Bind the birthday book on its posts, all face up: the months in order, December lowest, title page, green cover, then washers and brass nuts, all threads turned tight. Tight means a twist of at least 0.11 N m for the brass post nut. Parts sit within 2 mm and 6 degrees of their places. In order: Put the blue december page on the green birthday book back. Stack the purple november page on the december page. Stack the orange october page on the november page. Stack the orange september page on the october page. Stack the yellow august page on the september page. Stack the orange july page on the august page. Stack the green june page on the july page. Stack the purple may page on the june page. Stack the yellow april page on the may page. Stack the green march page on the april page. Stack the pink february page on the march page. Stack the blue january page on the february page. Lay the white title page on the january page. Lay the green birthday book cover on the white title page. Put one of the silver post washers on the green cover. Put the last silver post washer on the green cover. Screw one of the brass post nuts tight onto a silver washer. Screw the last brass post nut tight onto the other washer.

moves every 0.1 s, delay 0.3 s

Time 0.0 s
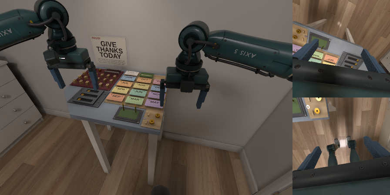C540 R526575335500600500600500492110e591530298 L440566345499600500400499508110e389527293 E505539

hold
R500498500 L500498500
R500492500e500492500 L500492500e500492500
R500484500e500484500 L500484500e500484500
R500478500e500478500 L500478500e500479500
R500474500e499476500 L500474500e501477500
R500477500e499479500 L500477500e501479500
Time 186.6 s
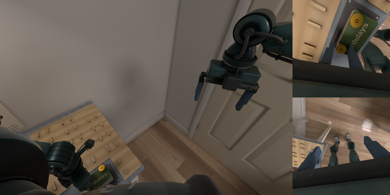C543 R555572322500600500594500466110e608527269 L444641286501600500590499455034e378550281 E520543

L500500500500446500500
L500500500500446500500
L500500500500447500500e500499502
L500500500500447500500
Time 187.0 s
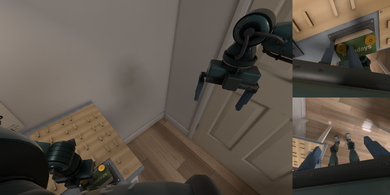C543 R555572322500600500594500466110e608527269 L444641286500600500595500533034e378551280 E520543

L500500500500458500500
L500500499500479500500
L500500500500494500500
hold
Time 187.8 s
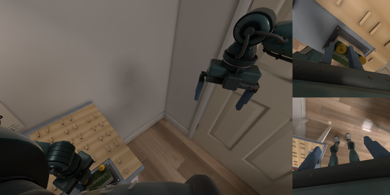C543 R555572322500600500594500466110e607527269 L444641286500600500545500589034e378550280 E520543

hold
hold
hold
L500500500500512500500
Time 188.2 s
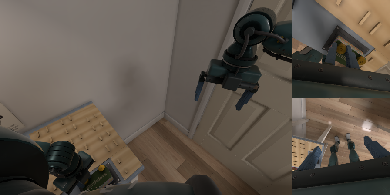C543 R555572322500600500594500466110e607527269 L444641286500600500545500589022e378550280 E520543

L500500500500533500500
L500500500500548500500
L500500500500553500500
L500500500500553500500
L500500500500553500500
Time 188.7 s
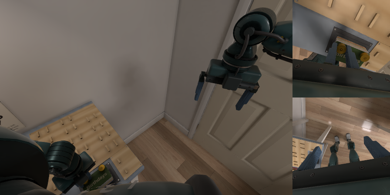C543 R555572322500600500594500466110e607527269 L444641286501600500577500564022e378550280 E520543

L500500500500554500500
L500500500500554500500
L500500500500554500500
L500500500500554500500
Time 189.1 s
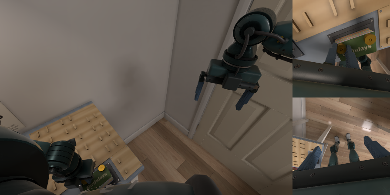C543 R555572322500600500594500466110e607527269 L444641286501600500600499492022e378550281 E520543

L500500500501554500500
L500500500501554500500
L500500500500554500500
L500500500500553501500
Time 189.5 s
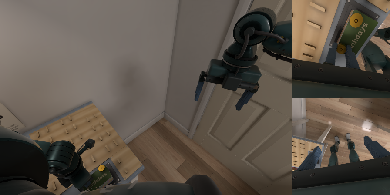C543 R555572322500600500594500466110e607527269 L444641286501600500565499424022e378550281 E520543

L500500500501554500500
L499500500500554500500
L500501500500554500500
L500500500500553500500
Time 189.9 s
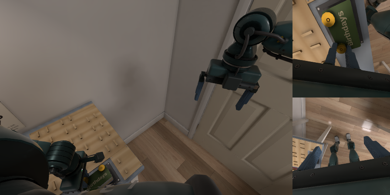C543 R555572322500600500594500466110e607527269 L444641286500600500492500400022e378550281 E520543

L500500500501553500500
L500500500501554500500
L500500500500554500500
L500500500500553500500
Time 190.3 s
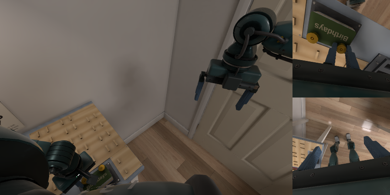C543 R555572322500600500594500466110e607527269 L444641286500600500424500435022e378549282 E520543

L500500500500554500500
L500500500501554500500
L500500500500554500500
L500500500500554500500
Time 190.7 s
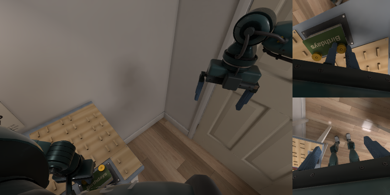C543 R555572322500600500594500466110e607527269 L444641286500600500400500508022e378549282 E520543

L500500500500554500500
L500500500500554500500
L500500500500542500500
L500500500500522500500
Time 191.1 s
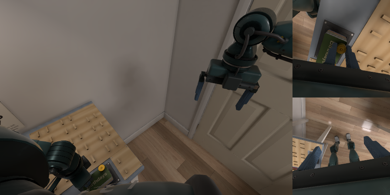C543 R555572322500600500594500466110e607527269 L444641286500600500435500576022e378549282 E520543

hold
hold
hold
L500500499500500500522
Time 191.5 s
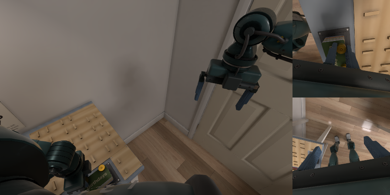C543 R555572322500600500594500466110e607527269 L444641286500600500468500595022e378549282 E520543

hold
hold
hold
hold
hold
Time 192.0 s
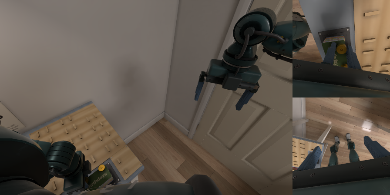C543 R555572322500600500594500466110e607527269 L444641286500600500468500595037e378549282 E520543

L499494501
L497484503
L491474511
L481469523
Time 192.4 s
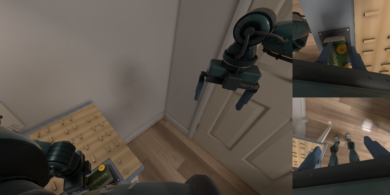C543 R555572322500600500594500466110e607527269 L444641286500600500468500595044e378549282 E520543

L478473525
L484484518e500465498
L492493510e504475507
L495496506500500500500e507478511
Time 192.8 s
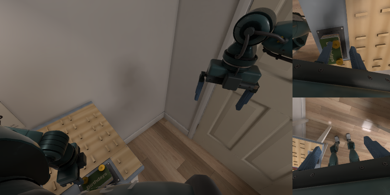C543 R555572322500600500594500466110e607527269 L438630292500600500468500595044e376533279 E520543

L496496507e505480508
L495496507e506482507
L494496507e506482506
L495496506e508481508
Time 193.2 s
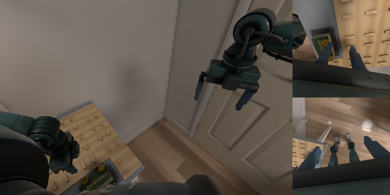C543 R555572322500600500594500466110e607527269 L434627296500600500468500595044e378524282 E520543

L495495506e509480508
L495496506e509479508
L494495508e513476510
L492494510e520471514
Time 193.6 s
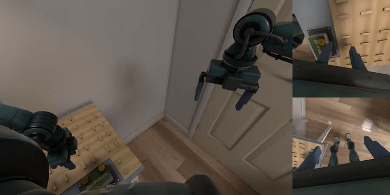C543 R555572322500600500594500466110e607527269 L432625299500600500469500595044e382516286 E520543

L493494509501500500500e519475512
hold
hold
hold
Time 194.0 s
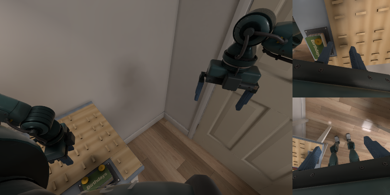C543 R555572322500600500594500466110e608527269 L429623303500600500469500595044e389505291 E520543

hold
hold
hold
hold
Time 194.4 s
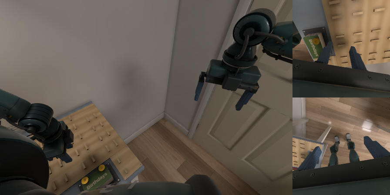C543 R555572322500600500594500466110e608527269 L429623303500600500468500595044e389505291 E520543

hold
hold
hold
hold
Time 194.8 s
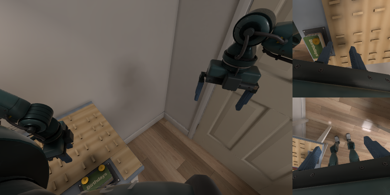C543 R555572322500600500594500466110e607527269 L429623303500600500468500595044e389505291 E520543

hold
hold
hold
hold
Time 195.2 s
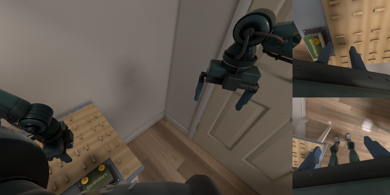C543 R555572322500600500594500466110e607527269 L429623303500600500468500595044e389505291 E520543

done
